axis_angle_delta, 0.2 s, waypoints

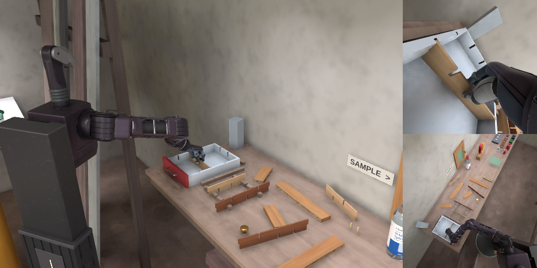R 584 -292 902, -4 -30 -95, 83 -54 14, 0, tips 13 34 104, 20 46 105, 6 47 105, -8 32 50, -18 34 43. Base. Camera -912 -982 1796, 83 37 -41, 39 -92 -5

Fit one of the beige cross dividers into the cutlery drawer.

position: 0.0 0.0 -0.1; rotation: 0.68 0.73 0.04 0.2; gripper: 0.4; thumb: 0.0 -0.3 0.0; index: 0.0 0.3 0.0; middle: 0.0 0.3 0.0; ring: 0.0 0.0 0.0; little: 0.0 0.0 0.0
base: 0.0 0.1 0.0
